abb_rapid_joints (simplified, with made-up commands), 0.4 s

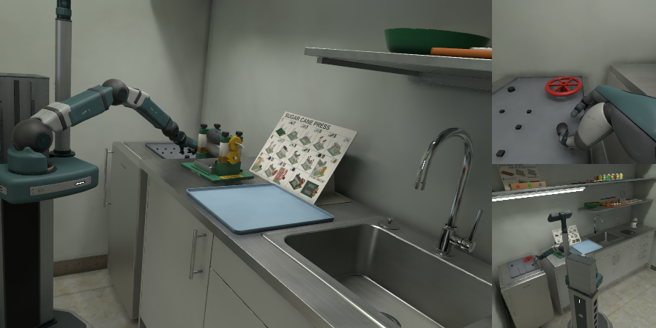R joints -92 59 64 3 57, -12 813 890, -52 43 -73, 64 77 0, 22, tips 15 21 124, 15 72 125, 6 44 74. Torso joints 571. Base. Camera 1305 -663 1371, -53 81 -25, 81 57 12
MoveAbsJ [-92.5,59.3,63.7,2.9,57.1], v10, fine, tool0;
g_MoveTo 22.0;
Set_thumb [14.8,21.0,124.3];
Set_index [15.2,72.4,125.4];
Set_middle [6.3,43.5,74.4];
Set_torso [571.0];
Set_base [0.0,0.0,0.0];

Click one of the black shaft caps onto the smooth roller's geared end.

MoveAbsJ [-93.5,64.0,58.3,3.2,57.1], v80, fine, tool0;
g_MoveTo 22.1;
Set_thumb [14.4,20.9,124.2];
Set_index [15.6,72.9,125.3];
Set_middle [6.3,43.6,74.7];
